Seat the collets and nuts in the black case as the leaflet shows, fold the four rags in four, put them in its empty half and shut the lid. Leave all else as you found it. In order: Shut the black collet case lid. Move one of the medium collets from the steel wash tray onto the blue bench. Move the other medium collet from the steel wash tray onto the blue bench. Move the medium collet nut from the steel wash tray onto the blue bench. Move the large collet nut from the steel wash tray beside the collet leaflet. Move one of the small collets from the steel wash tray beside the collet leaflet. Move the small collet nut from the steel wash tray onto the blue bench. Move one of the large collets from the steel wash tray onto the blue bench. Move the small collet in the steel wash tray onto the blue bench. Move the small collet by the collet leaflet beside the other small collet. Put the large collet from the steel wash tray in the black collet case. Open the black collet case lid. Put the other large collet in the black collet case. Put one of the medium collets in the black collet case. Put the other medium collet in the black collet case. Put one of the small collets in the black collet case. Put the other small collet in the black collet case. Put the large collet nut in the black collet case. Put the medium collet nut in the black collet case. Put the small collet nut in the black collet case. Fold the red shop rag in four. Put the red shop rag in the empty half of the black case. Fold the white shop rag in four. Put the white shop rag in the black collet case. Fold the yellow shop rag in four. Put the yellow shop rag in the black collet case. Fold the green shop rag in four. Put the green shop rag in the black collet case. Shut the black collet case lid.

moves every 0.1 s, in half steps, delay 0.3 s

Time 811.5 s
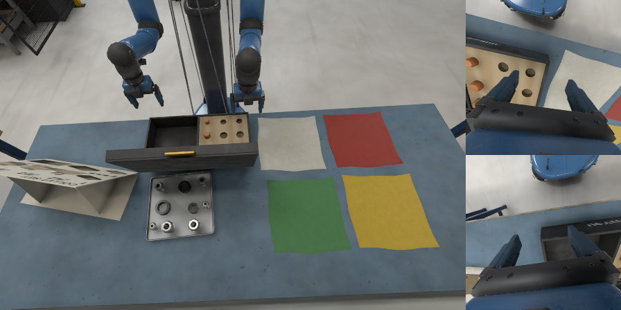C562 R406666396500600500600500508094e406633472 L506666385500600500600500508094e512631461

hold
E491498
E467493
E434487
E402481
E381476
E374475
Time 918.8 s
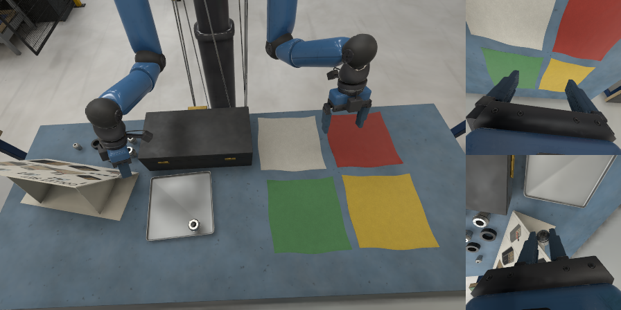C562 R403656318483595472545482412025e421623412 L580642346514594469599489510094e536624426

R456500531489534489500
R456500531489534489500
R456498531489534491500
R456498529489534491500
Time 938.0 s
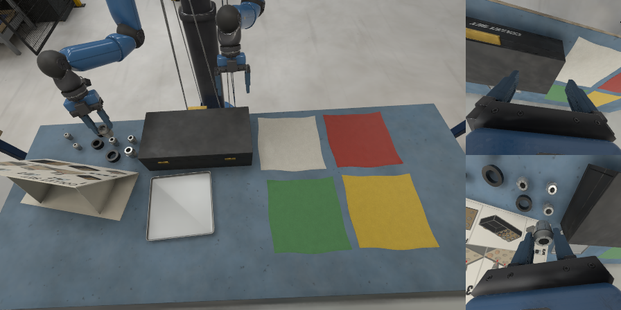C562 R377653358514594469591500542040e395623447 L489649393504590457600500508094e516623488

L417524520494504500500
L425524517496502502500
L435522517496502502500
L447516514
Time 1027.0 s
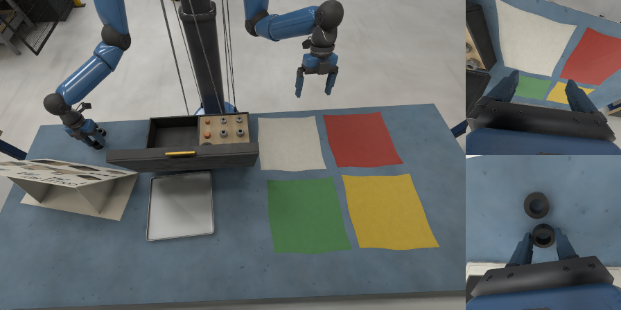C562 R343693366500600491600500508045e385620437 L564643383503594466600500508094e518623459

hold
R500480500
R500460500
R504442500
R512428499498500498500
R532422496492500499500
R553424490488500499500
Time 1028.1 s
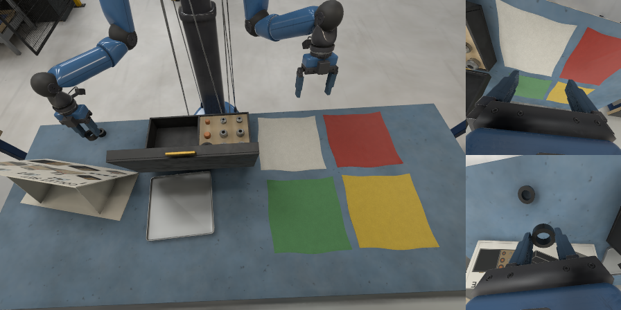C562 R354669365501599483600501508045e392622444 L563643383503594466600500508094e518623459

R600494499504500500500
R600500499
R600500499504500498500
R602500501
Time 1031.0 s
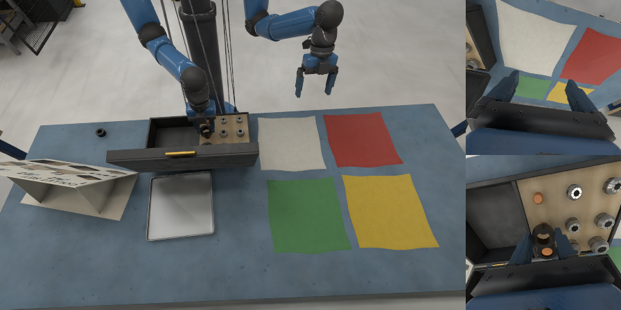C562 R466668364500600491600500508045e421618435 L564643383503594466600500508094e518623459

R500514500
R500516502
R500514500
R500512500
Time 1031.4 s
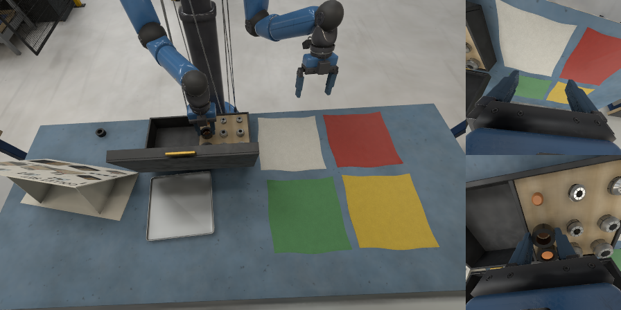C562 R467672364500600491600500508045e421618435 L564643383503594466600500508094e518623459

R500506500
hold
hold
hold
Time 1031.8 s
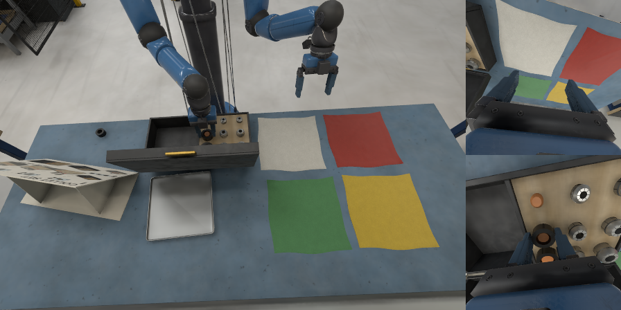C562 R467675364500600491600500508045e421618435 L563643383503594466600500508094e518623459

R500506500500500500510
R500506500500500500509
hold
hold
R500502500
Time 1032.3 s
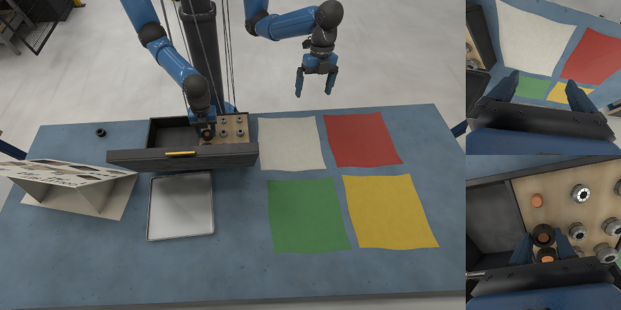C562 R467675364500600491600501508046e421618435 L563643383503594466600500508094e518623459

hold
hold
hold
hold
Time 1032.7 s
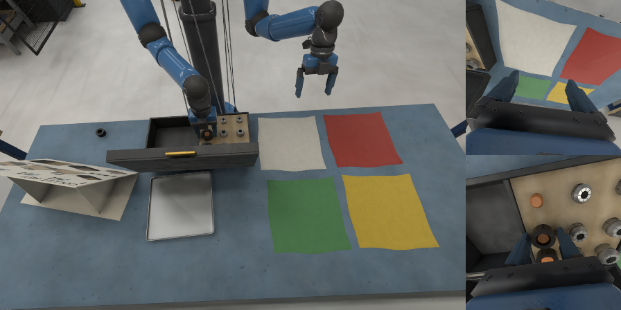C562 R467676364500600491600501508054e421618435 L564643383503594466600500508094e518623459

R500482500
R498462500
R490448503
R474444506
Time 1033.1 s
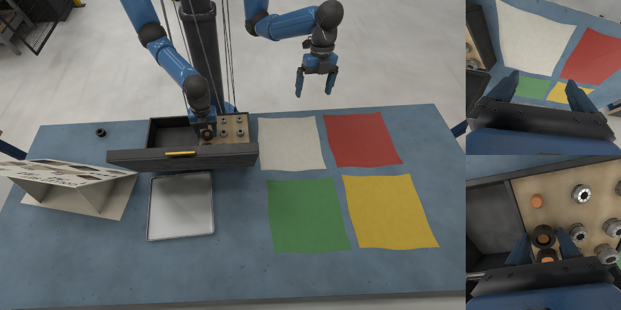C562 R467674364500600491600500508054e421618435 L564643383503594466600500508094e518623459

R445460514496500498500
R415482520494500498503
R402496525494500500500
R400500525492500501500
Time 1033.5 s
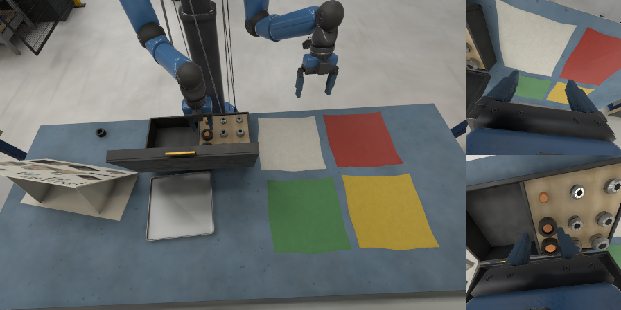C562 R458663366501599489600500508054e417620438 L564643383503594466600500508094e518623459

R399500523492500501500
R399500523494500500500
R399500523494500500500
R399502521494500500500
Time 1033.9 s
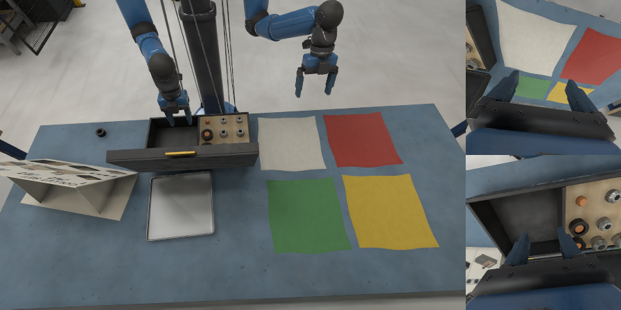C562 R435662371502599483600500508057e406624451 L563643383503594466600500508094e518623459

R399506517
R399508513500500502500
R396510509504500502500
R396514507
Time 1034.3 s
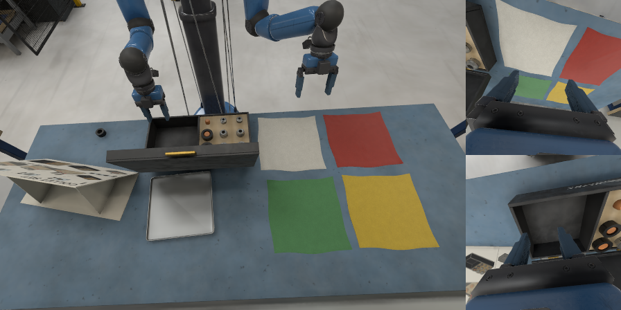C562 R416663375502598480600499508057e401625464 L564643383503594466600500508094e518623459

R396514507504500502500
R398514507506500504500
R396514507506502504500
R396514507504502502500
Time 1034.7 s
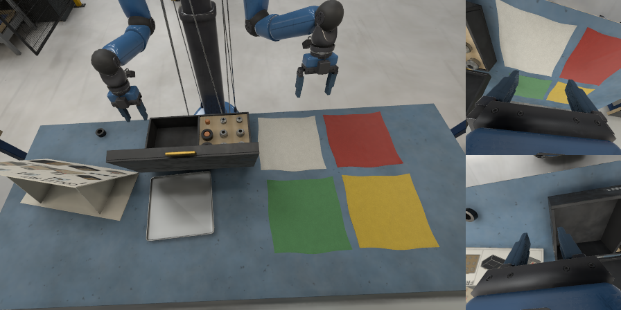C562 R392666378503598483600499509057e402625465 L564643383503594466600500508094e518623459

R396512505504500502500
R396512505506500502500
R396514507506500502500
R398518507506500502500
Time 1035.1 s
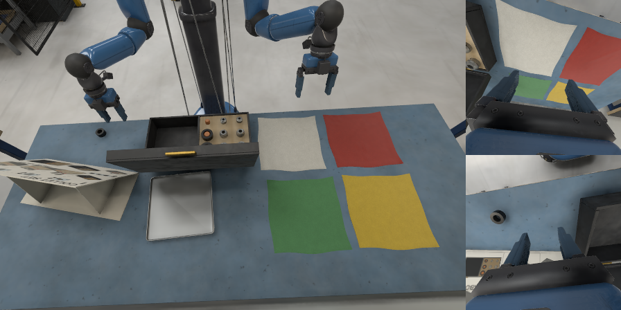C562 R367669380502599487600499508057e400625460 L564643383503594466600500508094e518623459

R410532504
R426548503504500502500
R456560503
R482566501
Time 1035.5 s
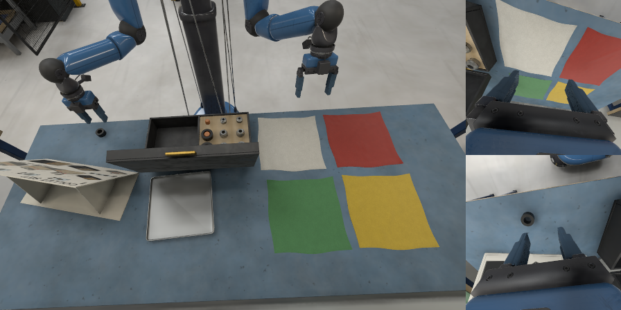C562 R346675381502600491600499508057e394624451 L563643383503594466600500508094e518623459

R494560498
R500548498
R502536500
R500526500
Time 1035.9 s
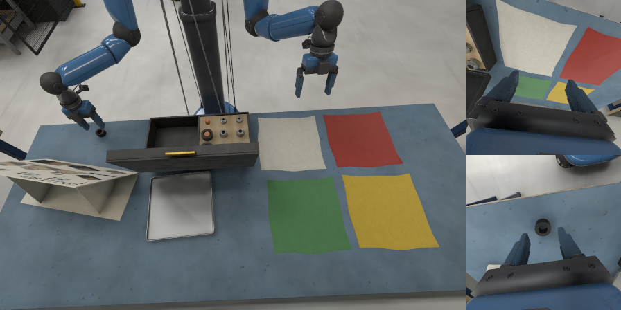C562 R342687382501600492600499508057e391623449 L563643383503594466600500508094e518623459

R500514500
hold
hold
R500498500500500500460
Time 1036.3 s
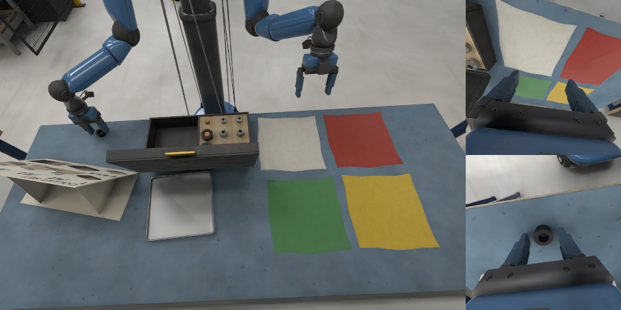C562 R342693381501600492600500508057e390623448 L563643383503594466600500508094e518623459

R500500500500500500460
R500500500500500500460
hold
R500500500500500500460
R500500500500500500460
hold
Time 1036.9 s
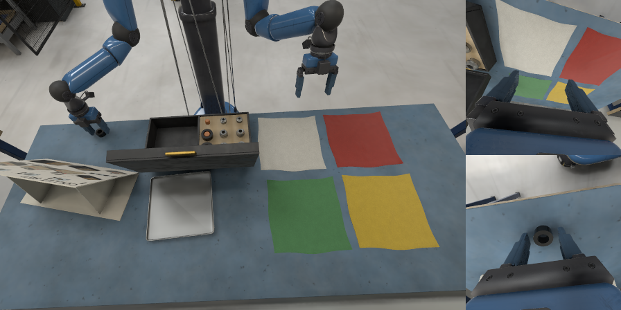C562 R342693381501600492600500508047e391623449 L564643383503594466600500508094e518623459

hold
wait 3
R500482500
R500462500
R502446500
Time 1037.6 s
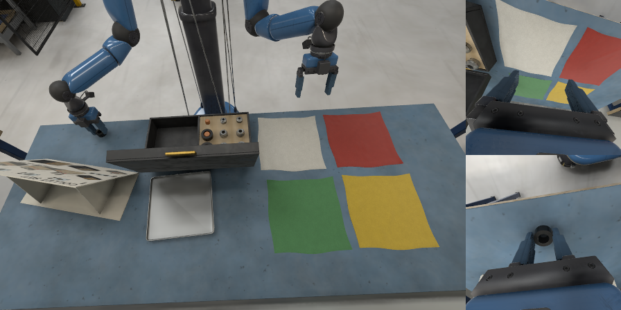C562 R342693381501600492600500508037e390623448 L564643383503594466600500508094e518623459

R508434499498500500500
R526426496494500500500
R546428493490500499500
R564436491486500497500
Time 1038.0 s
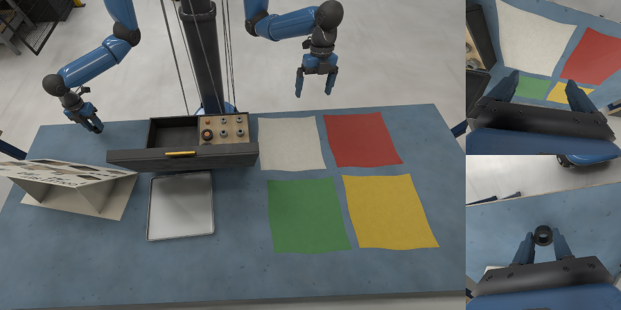C562 R344680381501599490600500508037e392623450 L563643383503594466600500508094e518623459

R576446491484500497500
R586464494
R590480498
R592490499502500500500
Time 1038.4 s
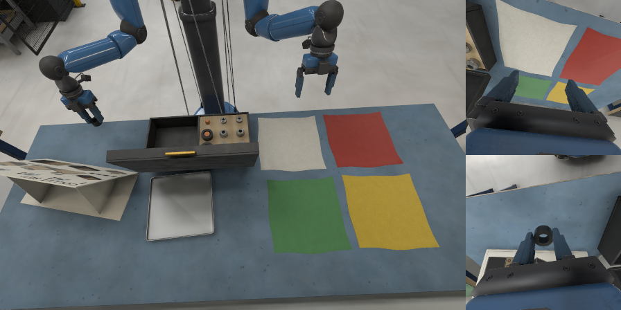C562 R356668379501598481600500508037e398624457 L563643383503594466600500508094e518623459

R594498499504500500500
R594500501
R594500501502500500500
R594502501504500500500
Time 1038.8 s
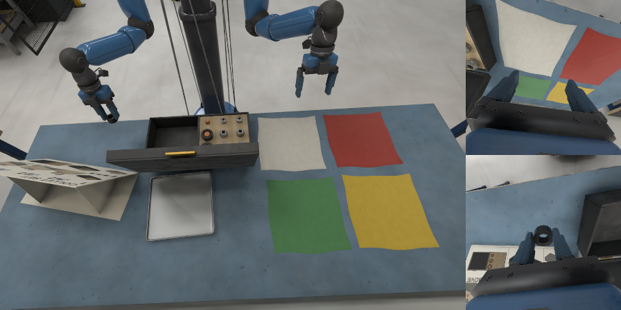C562 R377665379501598482600501508037e402625464 L564643383503594466600500508094e518623459

R594500501
R594500501504500498500
R594500501
R594500499504498498500
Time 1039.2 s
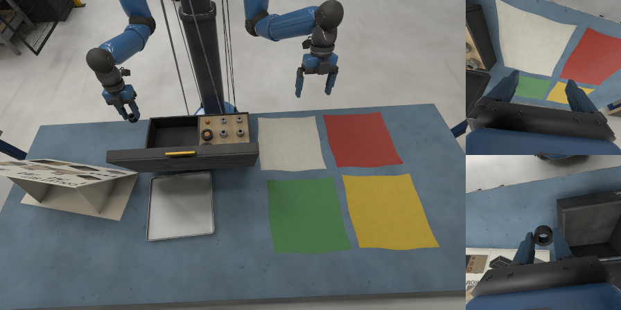C562 R400665380500599484600501508037e402624467 L564643383503594466600500508094e518623459

R594500499
R594500499502500500500
R596502501504500500500
R596500501
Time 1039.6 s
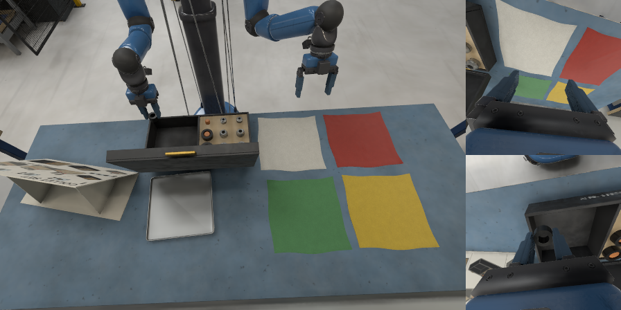C562 R421665380501599486600501508037e401625464 L563643383503594466600500508094e518623459

R594500501504500498500
R592500499504500500500
R590500500504500500500
R582500500
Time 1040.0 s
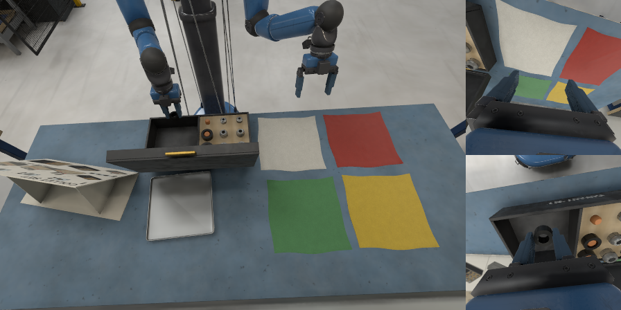C562 R440665380501599488600500508037e404624457 L564643383503594466600500508094e518623459

R572500501502500498500
R560500500
R548502501502500500500
R532510500
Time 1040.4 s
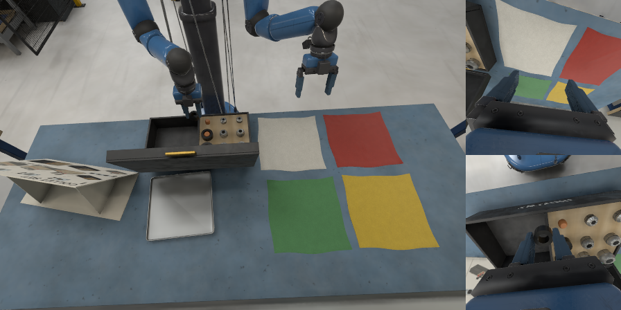C562 R458665380501600490600500508037e411623449 L564643383503594466600500508094e518623459

R516514501
R506510502
hold
hold
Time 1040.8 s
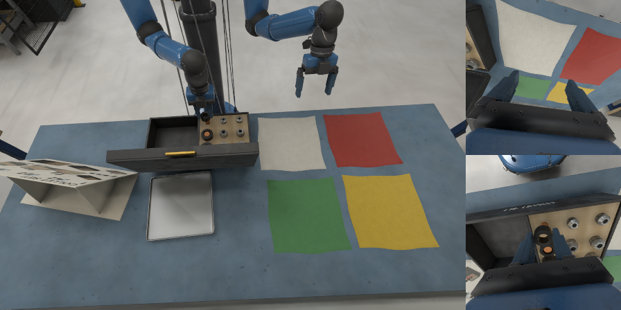C562 R466667380500600491600500508037e415622446 L564643383503594466600500508094e518623459

hold
R500506500
R500514500
R500518500
R500516500
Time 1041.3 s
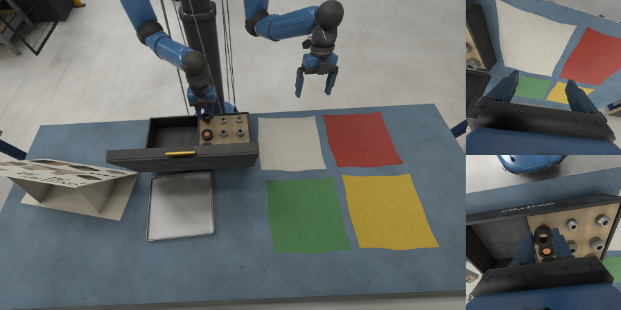C562 R466669380501600491600500508037e415622446 L564643383503594466600500508094e518623459

R498516500
R498516500
R500514500
R500512500
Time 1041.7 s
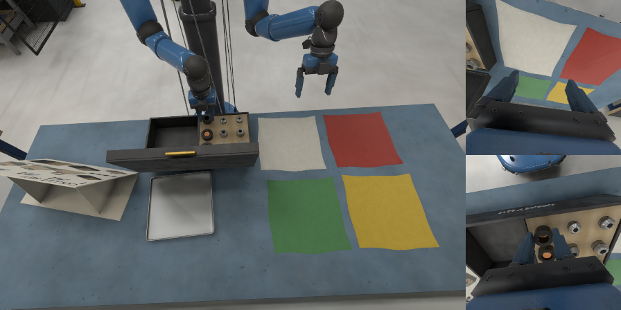C562 R466673380501600491600500508037e415622447 L564643383503594466600500508094e518623459

R500506500
hold
hold
hold
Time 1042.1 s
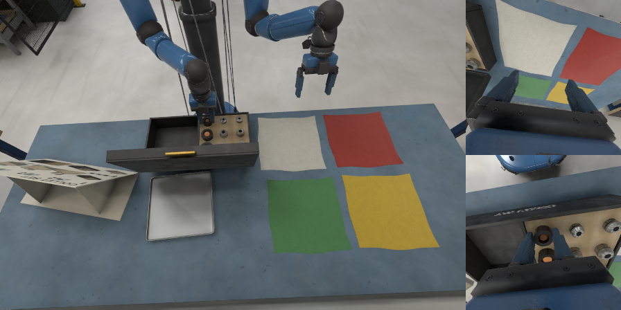C562 R466675380501600491600500508037e415622447 L563643383503594466600500508094e518623459

R500506500500500500510
hold
hold
hold
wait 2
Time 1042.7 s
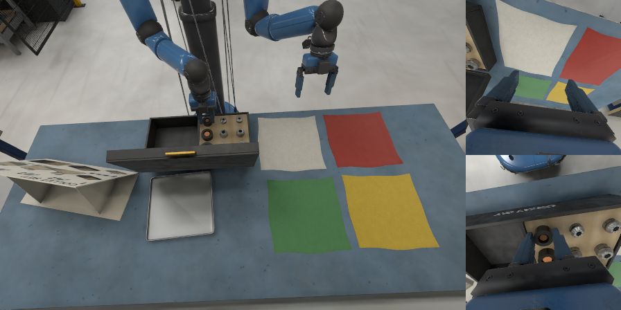C562 R466675380501600491600500508038e414622447 L563643383503594466600500508094e518623459

hold
hold
hold
R500480500 L492504499502512496497
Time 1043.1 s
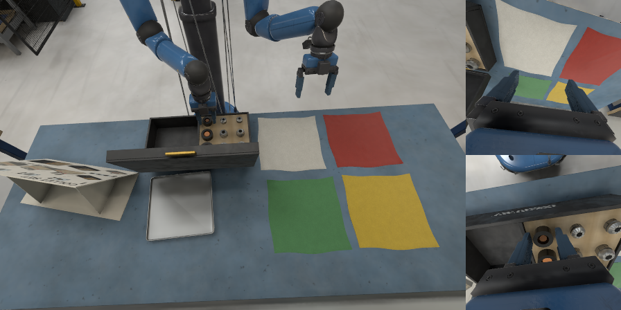C562 R466676380501600491600500508047e414622447 L564643383503594466600500508094e518623459

R500462500 L484510497503526492495
R506450498500502500500 L482512497503530492500
R512448497500508500500 L482510497501530492496
R514462497500520498500 L482510497501530492500
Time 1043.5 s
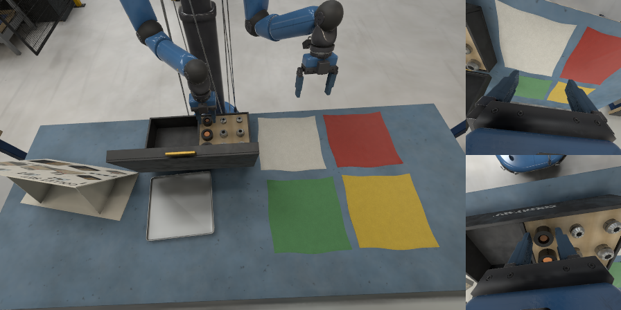C562 R466671380501600491600500508047e415622447 L562644382503594467600497498089e517624460

R514482497500530494500 L482512497503532492497
R514492499500536494500 L482512497503530492500
R514494497498536494503 L482510499503530492497
R514494495498536494500 L482510499503530492500
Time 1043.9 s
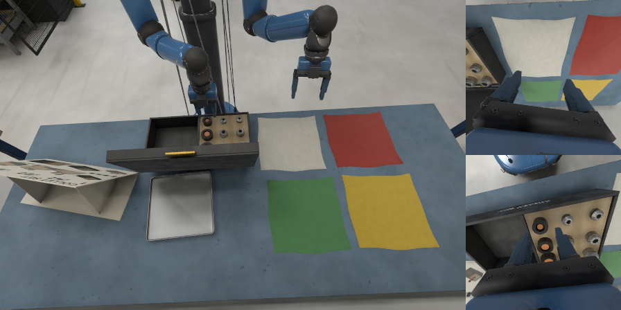C562 R468663379501600491600499497047e417622445 L558646382501595468597491478082e516624461

R516494495498536494500 L482512497503530492497
R516496497498536494500 L482512497501530492500
R518498497500536494500 L482510497501530492497
R518498497500536494500 L482510497503530492500
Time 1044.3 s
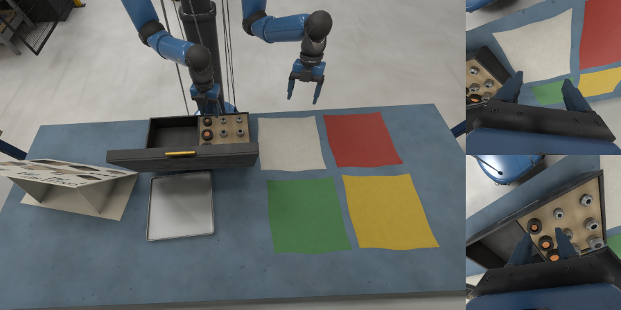C562 R471662379503599489595494470050e418621444 L554649381500596470588486455076e515624461

R518496497498536494500 L482510497503530492497
R518496495498536494500 L482510497503530492500
R518496495498536494503 L482510499501530492497
R516498495498536494500 L482512499501530492500
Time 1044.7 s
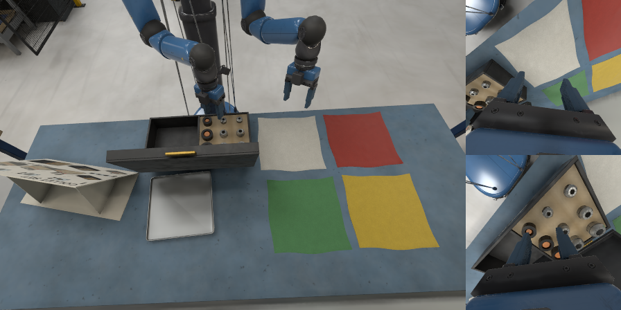C562 R476662378504599486580489441050e420621443 L550652381500596473572482433070e514624462

R516498497498536494500 L482512499503530492497
R518496497500536494500 L482510497503530492500
R518496495500536494500 L484510497503530492497
R518498495498536494500 L484512497503530492500
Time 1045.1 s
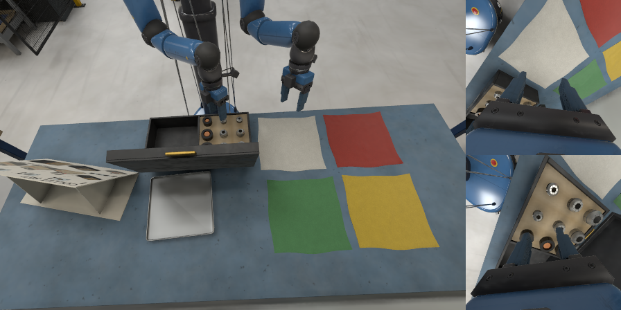C562 R480661377504599483560484422053e422620442 L546654380500597475553479418064e513624463

R518498497498536494500 L482512497501530492497
R516496497498536494500 L482510497501532492500
R516496495498536494503 L482510497503530492497
R518496495498536494500 L484510497503530492500
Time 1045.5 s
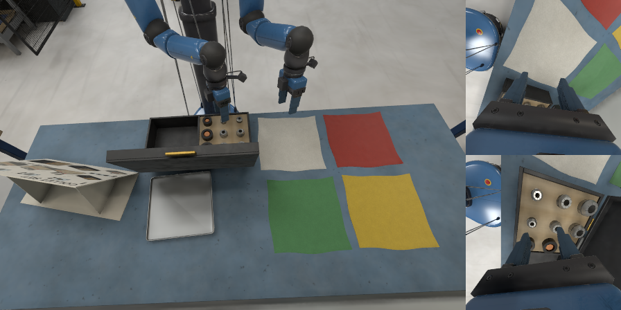C562 R483661376503598482538482409053e425619440 L542657380500597477534478408058e512624463

R516496497500534496500 L484510497501528492500
R508498499500522498500 L490506499502516496500
L496500500500506498500
R500500500
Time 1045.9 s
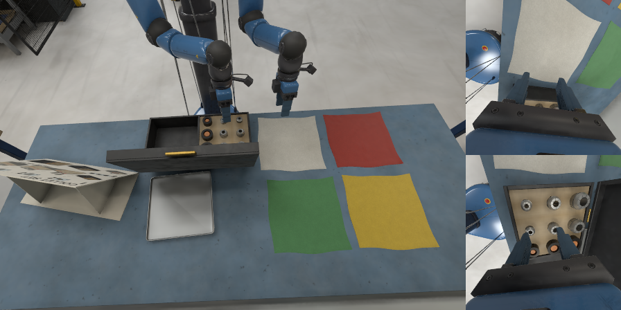C562 R487660375502598479511479403053e428617439 L538659379501598479510479403055e511624464

L500498502500500500500
hold
hold
hold
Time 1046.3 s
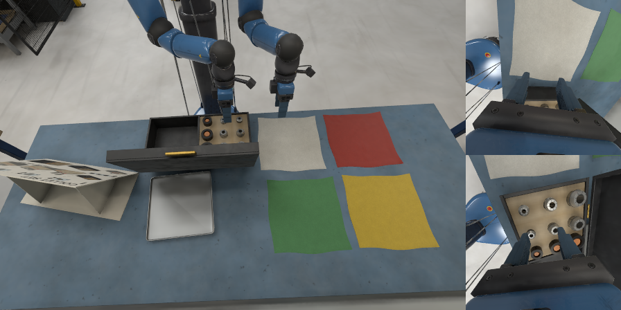C562 R488660375501598479504479402056e428617439 L537660379502598479504479402055e511624464

B501504500
L500500500 B502510500
B502516500
B503522500
B504529500
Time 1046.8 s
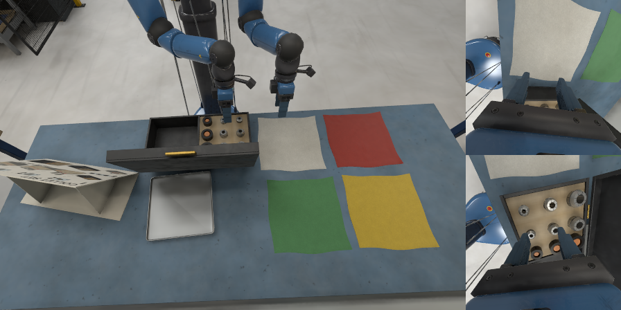C562 R488660374501598479504479402056e430617439 L538659379502598479504479402055e513624464

B505535500
R504500500500500500500 B505541500
B506545500
B506549500
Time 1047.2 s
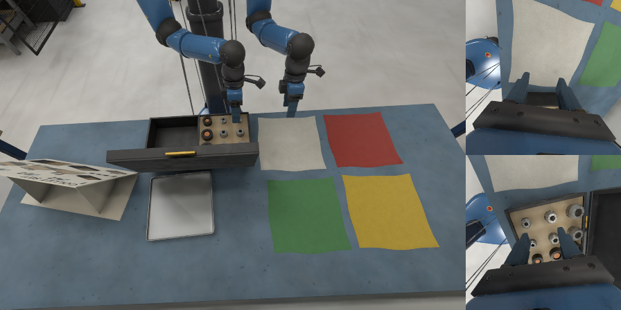C562 R500660374501598479504479402056e443617438 L549659378502598479504479402055e526624463

B507552500
B507555500
B507557500
B508559500
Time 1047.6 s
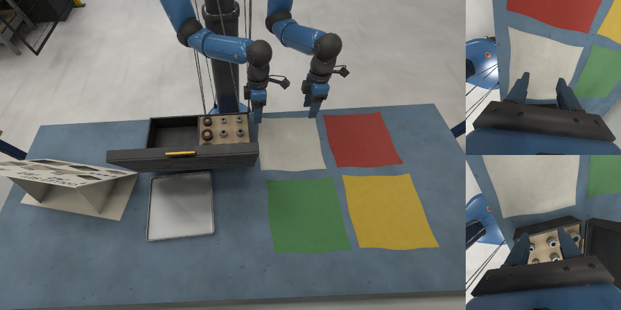C562 R521660373502598479504479402056e464617437 L571660377502598479504479402055e548624462

B508560500
B508559500
B507558501
B507557501
